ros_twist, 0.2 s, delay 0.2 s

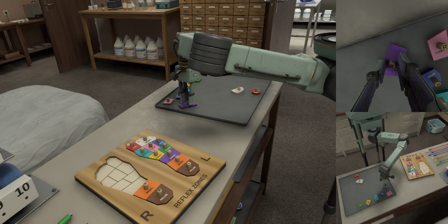R 710 -104 36, 0 0 -100, 93 -36 0, 24. Base. Camera 313 778 503, 43 -77 -47, -89 -46 -7

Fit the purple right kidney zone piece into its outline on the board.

twist: {linear: {x: 0.000, y: 0.000, z: 0.000}, angular: {x: 0.00, y: 0.00, z: 0.00}}
gripper: {position: 0.000}
cmd_vel: {linear: {x: 0.000, y: 0.000}, angular: {z: 0.00}}
